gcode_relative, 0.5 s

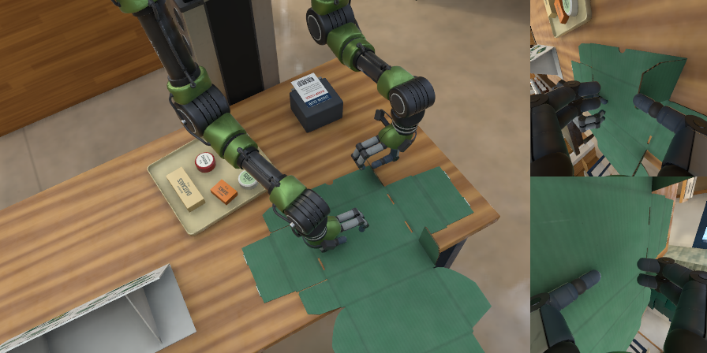R 526 19 29, 8 74 -67, 6 66 75, 45, tips 0 -32 129, 12 31 131, -12 31 131. L 411 124 94, -6 -66 -75, 7 74 -67, 40, tips 0 27 128, 12 -30 131, -12 -30 131. Base. Camera 940 -318 1141, -51 17 -84, 46 88 -10

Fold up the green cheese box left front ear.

T1 G91 G1 X0.0 Y0.0 Z0.0 A0.0 B0.0 C0.0 S60.2
T2 G91 G1 X-2.5 Y-32.2 Z-53.9 A0.0 B0.0 C0.0 S46.7
T2 M100 (thumb) 0.0 3.8 0.3
